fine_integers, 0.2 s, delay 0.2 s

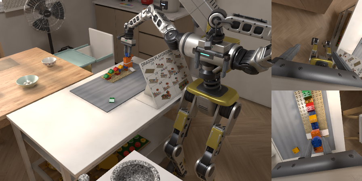R -72 -724 142, 14 0 -99, 1 -100 0, 30. L 309 146 446, 0 0 -100, 0 -100 0, 110. Base. Camera 1195 583 924, -61 -59 -52, -69 72 -1
-7226,-72440,14215,31333,206,2274,3021,30859,14629,44562,31406,3,-2,11000,0,0,0

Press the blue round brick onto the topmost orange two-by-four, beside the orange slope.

-7225,-72397,14038,31323,195,2257,0,30849,14656,44559,31409,2,3,11000,-26,3,0
